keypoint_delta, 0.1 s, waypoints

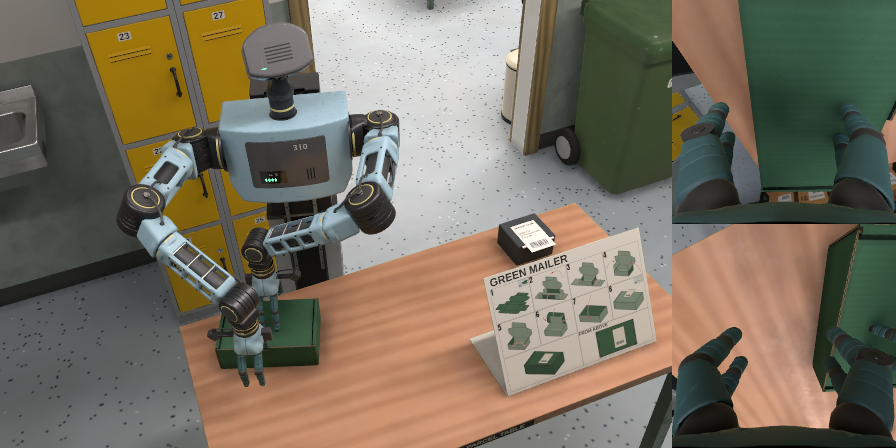R -293 1294 1011, 0 100 6, 1 -6 100, 87, tips 19 -52 131, 19 52 131, -19 53 131, -19 -51 132. L -276 1332 1216, 1 100 -1, -1 -1 -100, 112, tips 19 66 131, 19 -66 131, -19 -66 131, -19 66 131. Base. Camera 2223, -5 65 75, 100 8 0

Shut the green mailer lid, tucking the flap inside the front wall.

R500501497500502500500498509t500500500i500500500m500500500r500500500 L501448503499499499499500499t500499500i500501500m500500500r500499501 B500500500
